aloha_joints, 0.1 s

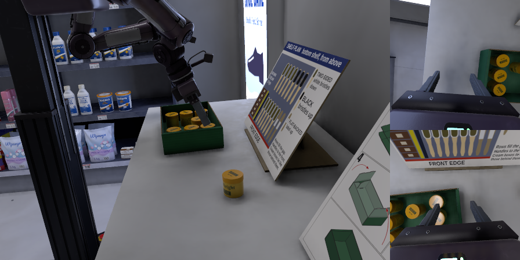R joints 56 47 -100 113 -46 -52 134, 391 -137 99, 38 2 -93, 5 -100 0, 74. L joints -21 -2 19 121 -77 -81 63, 335 246 123, 21 1 -98, 5 -100 0, 74. Torso joints 868. Base. Camera 353 -1036 389, 1 94 -34, 100 -4 -8
[-0.370, -0.037, 0.335, 2.108, -1.352, -1.421, 1.101, 0.67, 0.975, 0.820, -1.740, 1.975, -0.796, -0.909, 2.340, 0.67, 0.868, 0.000, 0.000, 0.000]

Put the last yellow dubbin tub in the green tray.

[-0.370, -0.035, 0.334, 2.107, -1.351, -1.421, 1.102, 0.67, 0.992, 0.998, -1.778, 1.999, -0.640, -0.813, 2.150, 0.67, 0.868, 0.000, 0.000, 0.000]
